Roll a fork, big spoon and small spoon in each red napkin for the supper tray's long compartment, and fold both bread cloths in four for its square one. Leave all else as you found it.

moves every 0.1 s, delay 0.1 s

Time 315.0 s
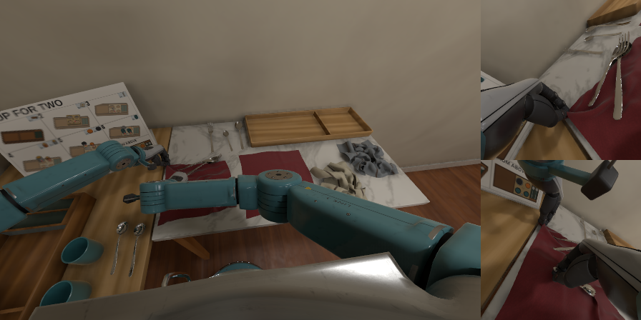C552 R445634316487599498514503599000t514542624i521551626m504549625e521578289 L422634347509600502493502400000t514449621i522445626m504449624e383566260

hold
hold
Rt501505498i500495498m500499499
Rt499500500i500501500m500499500
Rt500499500m500501500
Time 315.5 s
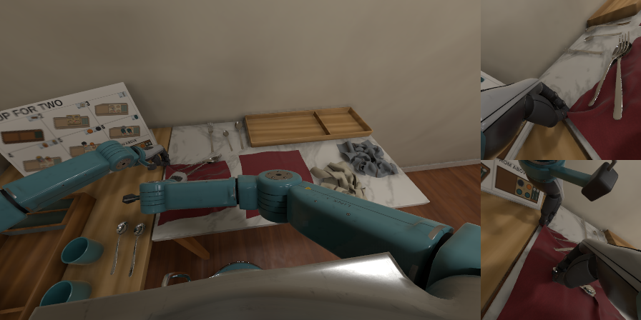C552 R445634316486599498513504599000t514541624i521550625m504549625e521578289 L422634347509600502493502400000t514449621i522445626m504449624e383566260

Ri500503501m500502500
Rt501499500i500504501m500503500
Rt501499499i500508501m500504500
Rt500498500i500504500
Ri500504500
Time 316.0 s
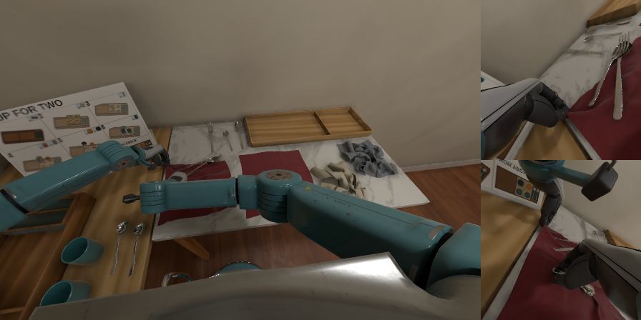C552 R445634316486599498513504599000t514539624i520552626m504552625e521578289 L422634347509600502493502400000t514449621i522445626m504449624e383566260

Rt500499500i500503500m500501500
Ri500504500
Ri500504500
hold
Rt501497500i500512501m500504500
R500501500i501512501
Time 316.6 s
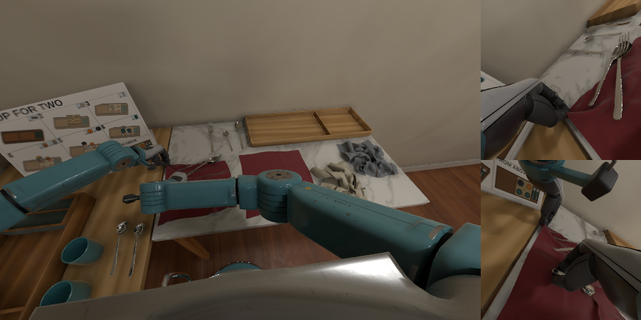C552 R445634316486599498513504599000t514537624i520551626m504554625e521578289 L422634347509600502493502400000t514449621i522445626m504449624e383566260

Ri501505499
Rt501500500m500502501
R500500499t501498500i500500499m500503500
Rm500503500
Rt500498500
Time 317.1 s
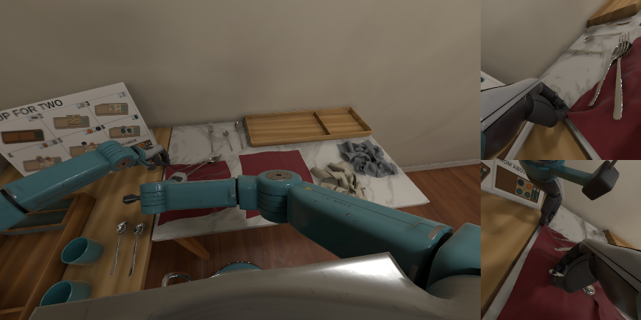C552 R445634315486599498513504599010t515534624i521559625m504559625e521578289 L422634347509600502493502400000t514449621i522445626m504449624e383566260

hold
Rt500497500i500503500m500503500
hold
hold
hold
